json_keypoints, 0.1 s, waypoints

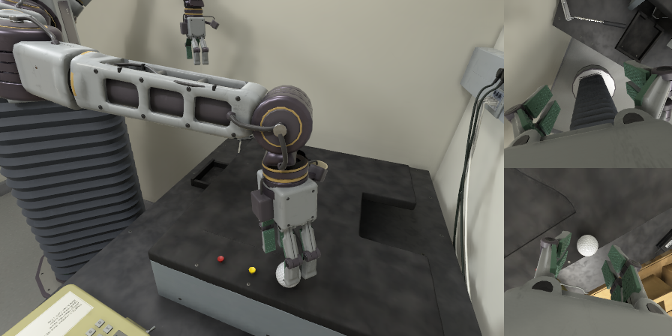R 441 -889 976, 6 -12 -99, -2 -99 12, 66. L 504 -71 1134, 0 0 -100, 0 -100 0, 112. Camera 256 -1142 1328, 35 78 -52, 92 -40 3
{"right": {"points": [433.5, -873.7, 1094.3, 441.9, -845.9, 970.2, 440.5, -931.2, 980.8]}, "left": {"points": [503.7, -71.4, 1253.5, 503.7, -137.3, 1133.4, 503.5, -5.3, 1133.6]}}

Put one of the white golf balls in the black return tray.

{"right": {"points": [435.3, -877.5, 1061.1, 444.3, -849.5, 937.0, 443.0, -934.8, 947.5]}, "left": {"points": [503.2, -71.0, 1253.6, 503.2, -136.9, 1133.5, 503.1, -4.9, 1133.7]}}
